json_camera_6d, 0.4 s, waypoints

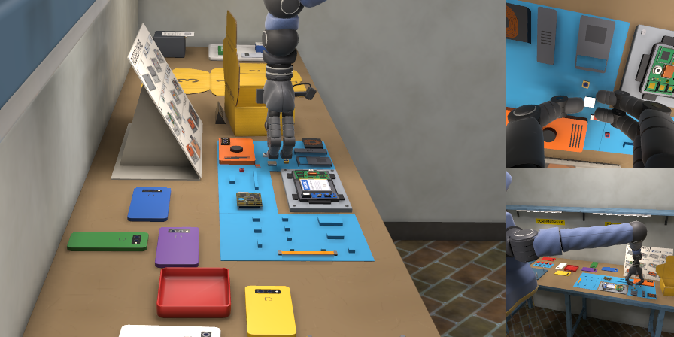R 53 -31 1907, -2 95 32, 15 32 -94, 16, tips 0 -20 159, 15 19 161, -15 19 160. Base. Camera 622, 3 -94 -33
{"arm": {"position": [0.053, -0.031, 1.907], "rotation": [0.989, -0.026, 0.148, 0.148, 0.319, -0.936], "gripper": 0.016, "thumb": [0.000, -0.020, 0.159], "index": [0.015, 0.019, 0.161], "middle": [-0.015, 0.019, 0.160]}, "base": [0.000, 0.000, 0.000]}

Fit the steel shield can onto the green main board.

{"arm": {"position": [0.054, -0.024, 1.909], "rotation": [0.987, -0.027, 0.157, 0.157, 0.326, -0.932], "gripper": 0.016, "thumb": [0.000, -0.019, 0.159], "index": [0.015, 0.019, 0.161], "middle": [-0.015, 0.019, 0.160]}, "base": [0.000, 0.000, 0.000]}
